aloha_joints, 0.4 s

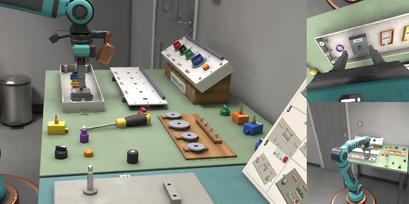R joints -13 -24 125 0 79 -6, 402 79 68, 0 0 -100, -32 95 0, 63. Base. Camera 774 -1249 448, -10 95 -31, 99 11 4
[-0.228, -0.413, 2.177, 0.000, 1.379, -0.100, 0.58, 0.000, 0.000, 0.000]

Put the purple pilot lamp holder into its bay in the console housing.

[0.034, -0.383, 2.104, 0.002, 1.422, -0.361, 0.33, 0.000, 0.000, 0.000]
